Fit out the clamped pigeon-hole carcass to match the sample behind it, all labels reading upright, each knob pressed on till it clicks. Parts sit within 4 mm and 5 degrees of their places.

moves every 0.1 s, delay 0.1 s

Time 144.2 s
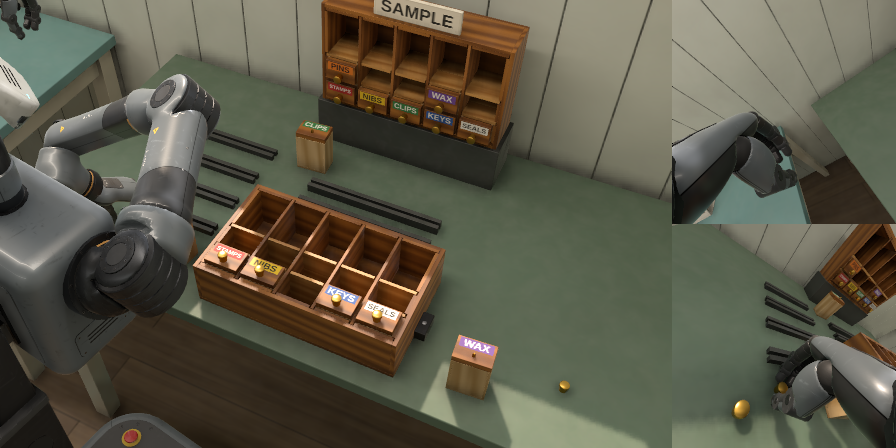C547 R385784519500600498582501557016t517528624i525561625m506562624r487540567e435686485 L330723602500600500465500406020t517471624i525435625m506435624r487460566e274693505

R500500500500500499500i499494500m500495500
Ri499494500m500495500
Ri499494500m500495500
Ri500498499m500495500
R500500499t501511498i500494498m500497498r500500499
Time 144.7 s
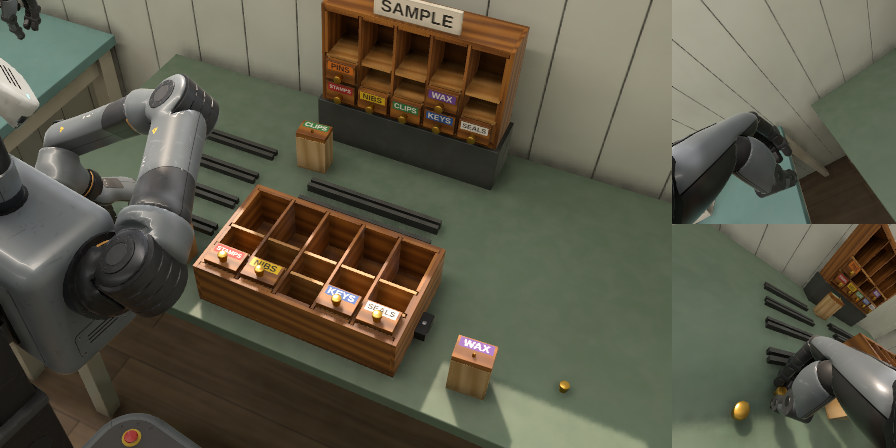C547 R385784519501600498582500557012t517526624i524553626m506555625r487540567e435686485 L330723602500600500465500406020t517471624i525435625m506435624r487460566e274693505

Rt502525493i499490495m500492495r500500497
Rt504535486i499484493m500487492
Rt504534486i499483492m500486492r500500497
Rt504533486i498482492m500484491r500500497
R501494500i498481492m500483491r500500497
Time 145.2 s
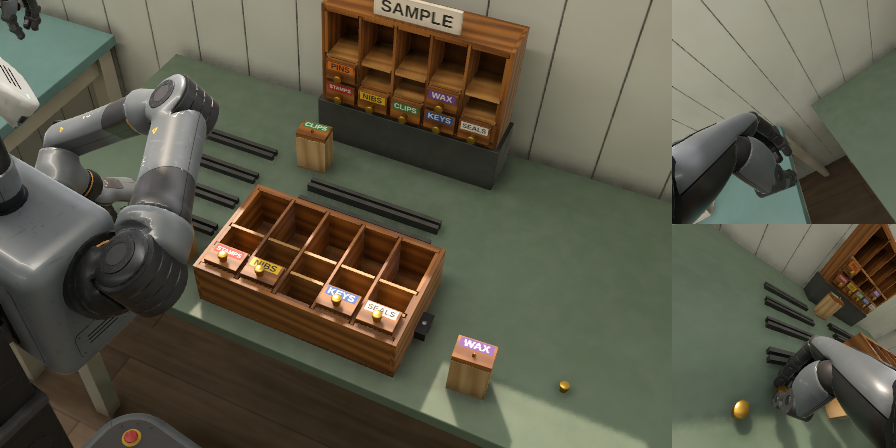C547 R385784518500600498582500557007t517530623i524552625m506555624r487540564e435686485 L330723602500600500465500406020t517471624i525435625m506435624r487460566e274693505

R502483499500501500500r500500497
R506471495500504500500r500500497
R513461488500509500500
R518456484500513500500r500501497
R520455483500515500500
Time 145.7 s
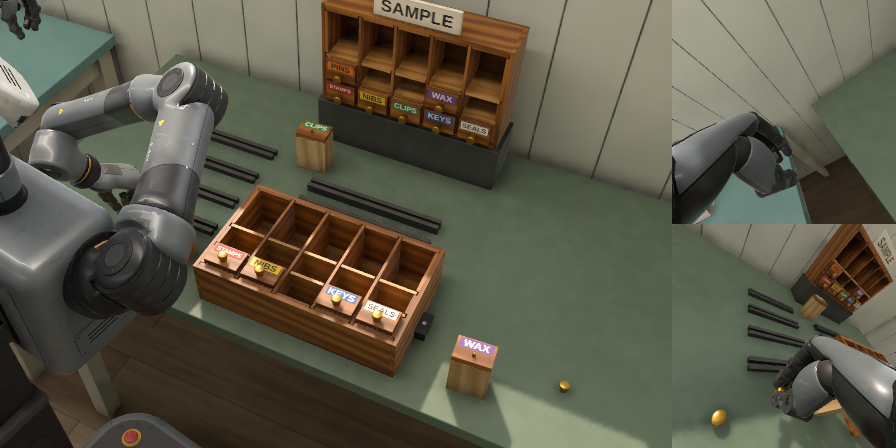C547 R389770515500600499587500550006t517530623i524552625m506555625r487540559e439678483 L330723602500600500465500406020t517471624i525435625m506435624r487460566e274693505

R522457481500516500500
R524462480499517500500r500501499
R526471479499518500500
R526482478499519500500
R526492478499518499500e513486487
